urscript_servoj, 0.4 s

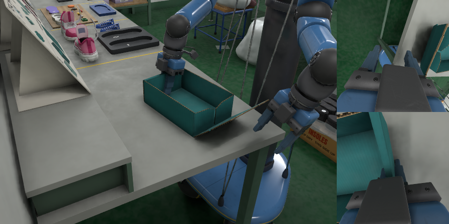R joints -29 -5 91 -6 -75 26, 409 -57 18, 23 0 -97, 7 -100 1, 13. L joints 41 -3 98 22 -96 -37, 382 372 77, 22 -29 -93, 0 -95 30, 65. Torso joints 815. Base. Camera 931 723 558, -47 -68 -56, -83 56 0
servoj([-0.5144, -0.0801, 1.5825, -0.1118, -1.3051, 0.4621]) # right
rq_move(219) # right
servoj([0.7190, -0.0527, 1.7060, 0.3797, -1.6738, -0.6431]) # left
rq_move(78) # left
set_torso([0.815])
set_base([0.000, 0.000, 0.0000])

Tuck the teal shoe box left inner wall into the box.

servoj([-0.5253, -0.0792, 1.5595, -0.1407, -1.2768, 0.4873]) # right
rq_move(238) # right
servoj([0.6117, -0.1167, 1.8444, 0.3841, -1.6981, -0.5162]) # left
set_base([0.000, 0.000, -0.0002])
